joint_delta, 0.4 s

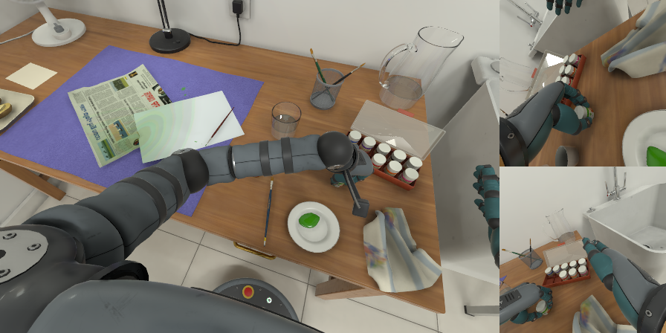R joints 59 100 -95 130 -25 -23 173, 413 -270 875, 50 66 -56, 81 -59 2, 30, tips 56 104 74, 27 143 97, 4 153 102, -17 144 98, -40 123 85. L joints 51 6 -69 89 31 -70 13, 451 -111 775, 15 12 -98, -57 82 2, 20, tips 16 -29 125, 24 -61 126, 7 -66 128, -10 -43 56, -22 -42 51. Torso joints 654. Camera 119 20 1280, 50 17 -85, 32 -95 0

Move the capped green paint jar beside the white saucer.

R500500500500500500500499t500500500i500500500m500499500r500500500l500500500 L500499500498501501499505t500503500i500497500m500497500r500501501l501500500
